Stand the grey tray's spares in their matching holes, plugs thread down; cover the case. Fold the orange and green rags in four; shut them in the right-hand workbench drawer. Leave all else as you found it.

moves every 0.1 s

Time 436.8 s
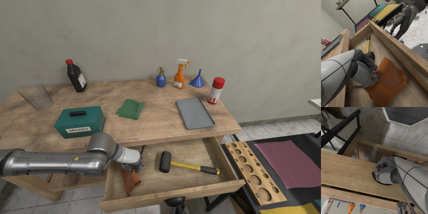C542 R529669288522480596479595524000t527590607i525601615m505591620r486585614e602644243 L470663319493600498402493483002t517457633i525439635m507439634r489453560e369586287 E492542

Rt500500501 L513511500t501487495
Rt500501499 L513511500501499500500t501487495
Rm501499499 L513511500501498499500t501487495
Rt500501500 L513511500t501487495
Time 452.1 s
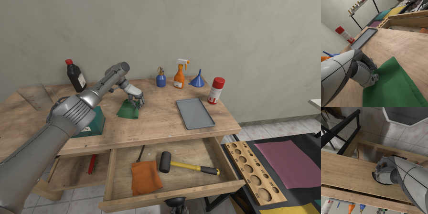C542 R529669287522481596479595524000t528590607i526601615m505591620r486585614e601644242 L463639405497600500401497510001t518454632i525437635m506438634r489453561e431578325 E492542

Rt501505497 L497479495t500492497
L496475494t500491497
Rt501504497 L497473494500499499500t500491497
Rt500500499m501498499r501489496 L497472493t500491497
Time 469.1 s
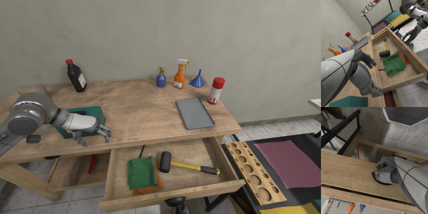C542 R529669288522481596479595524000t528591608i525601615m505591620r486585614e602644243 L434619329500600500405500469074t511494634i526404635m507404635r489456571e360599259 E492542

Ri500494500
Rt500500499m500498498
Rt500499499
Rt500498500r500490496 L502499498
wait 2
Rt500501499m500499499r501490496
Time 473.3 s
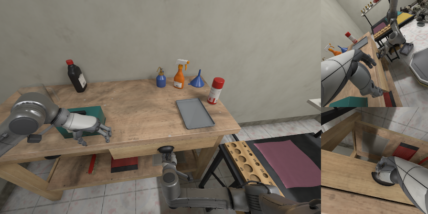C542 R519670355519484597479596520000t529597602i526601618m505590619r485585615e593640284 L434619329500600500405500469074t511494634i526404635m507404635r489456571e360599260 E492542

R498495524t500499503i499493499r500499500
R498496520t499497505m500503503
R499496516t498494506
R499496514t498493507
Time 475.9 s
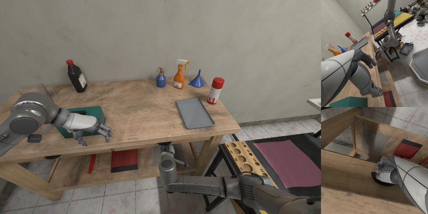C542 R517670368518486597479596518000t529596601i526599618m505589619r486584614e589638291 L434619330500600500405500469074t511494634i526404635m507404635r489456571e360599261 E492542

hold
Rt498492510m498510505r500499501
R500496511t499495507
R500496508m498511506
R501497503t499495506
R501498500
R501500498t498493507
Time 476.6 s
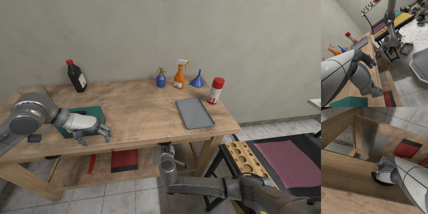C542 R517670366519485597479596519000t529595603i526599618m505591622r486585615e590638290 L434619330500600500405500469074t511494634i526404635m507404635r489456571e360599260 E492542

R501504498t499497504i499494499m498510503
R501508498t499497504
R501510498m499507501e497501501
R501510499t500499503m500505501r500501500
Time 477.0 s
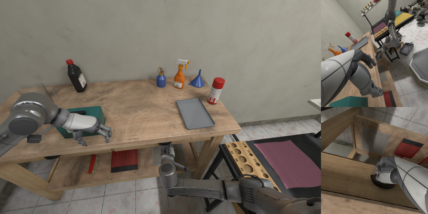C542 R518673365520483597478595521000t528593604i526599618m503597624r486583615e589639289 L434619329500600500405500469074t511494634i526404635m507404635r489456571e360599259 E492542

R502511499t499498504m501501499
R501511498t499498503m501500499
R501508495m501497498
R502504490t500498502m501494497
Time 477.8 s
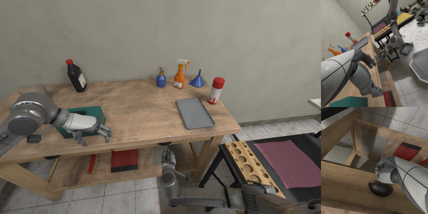C542 R519677357519483597478595521000t528592605i526599618m505592620r486584615e591641283 L434619329500600500405500469074t511494634i526404635m507404635r489456571e360599259 E492542

R505491471498496498500t500499502
R505490472498496498500
R505489472498496498500
R505489472498496498500e513497492
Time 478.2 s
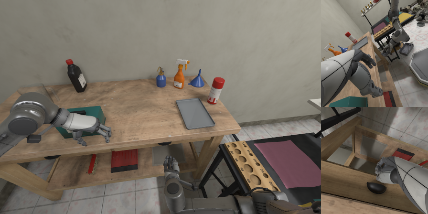C542 R521673343512487598480597515000t528592605i526599618m505591621r486584615e598640277 L434619329500600500405500469074t511494634i526404635m507404635r489456571e360599259 E492542

R504489472498496499500e512497492
R504489472498497498500e511498490
R504490475499497498500
R504492479499497498500
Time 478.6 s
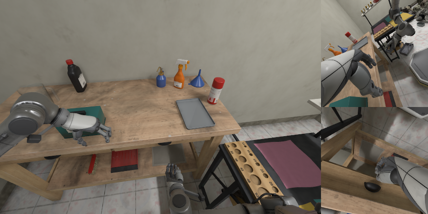C542 R522669333506490599482598511000t528592605i526599618m505591621r486584615e603639273 L434619329500600500405500469074t511494634i526404635m507404635r489456571e360599259 E492542

R503494484499498499500
R502495488
R502497493500499500500 L501499499
hold
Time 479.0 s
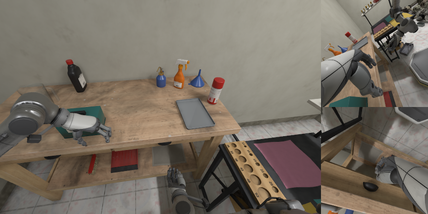C542 R523667326503492600483598509000t528592605i526599618m505591621r486584615e605639271 L434619329500600500405500469074t511494634i526404635m507404635r489456571e360599259 E492542

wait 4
R501500500
hold
hold
hold
Rt499497504i499494501
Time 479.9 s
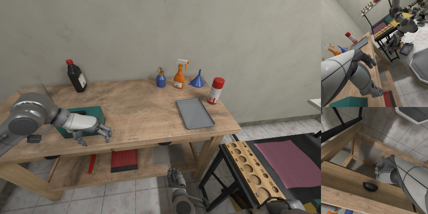C542 R523667326503491600483598509000t528592605i526599618m505591621r486584615e606639271 L435619329500600500405500469074t511494634i526404635m507404635r489456571e360599259 E492542

Rt494476519i499502512m500504505r500503503
Rt487439531i499511517m501508509r501511510
Rt484415526i500517511m501517512r502519514
Rt487426512i500510504m501516510r503523512
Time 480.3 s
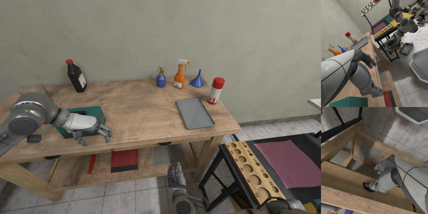C542 R523667327503491600483598509049t517542634i525612635m506601630r486596625e606639271 L435619329500600500405500469074t511494634i526404635m507404635r489456571e360599259 E492542

Rt491446498r502514507
Rm500505502
Rt498488497r500504501
Rr500503500
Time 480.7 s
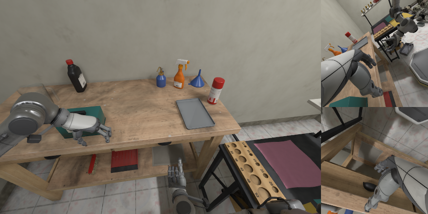C542 R523667326503491600483598509104t509489633i525614634m506612635r488612632e606639271 L435619329500600500405500469074t511494634i526404635m507404635r489456571e360599259 E492542

Ri500499500
hold
Rt500501500
Ri500500501
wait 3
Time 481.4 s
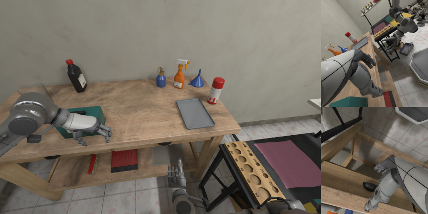C542 R523667326503491600483598509104t509490633i525613635m506613635r488613631e606639271 L435619329500600500405500469074t511494634i526404635m507404635r489456571e360599259 E492542

hold
hold
hold
hold
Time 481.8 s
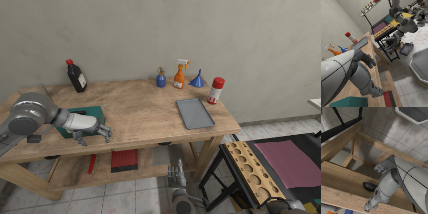C542 R523667326503491600483598509104t509490633i525613635m506613635r488613631e606639271 L435619329500600500405500469074t511494634i526404635m507404635r489456571e360599259 E492542

done
